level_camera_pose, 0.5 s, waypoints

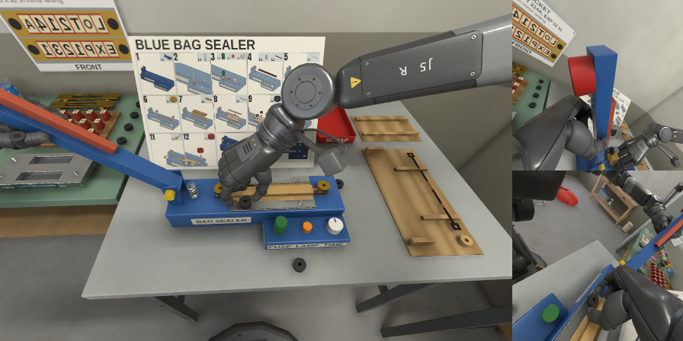R -16 359 227, 0 100 1, -95 1 -31, 17, tips 15 24 124, 16 69 125, 6 44 71, -10 41 63, -22 39 58. L -291 204 247, 98 17 4, 4 0 -100, 16, tips 15 -25 124, 15 -66 126, 6 -45 62, -10 -43 55, -22 -41 51. Base. Head -4 40. Camera 447, 1 77 64, 100 -1 0
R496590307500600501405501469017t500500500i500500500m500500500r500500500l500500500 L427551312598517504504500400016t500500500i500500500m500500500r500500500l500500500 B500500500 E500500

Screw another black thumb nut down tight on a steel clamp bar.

R496590307500600500495500400017m500500502r500500503l500500501 L427551312598517504504500400001t501486496i502516496
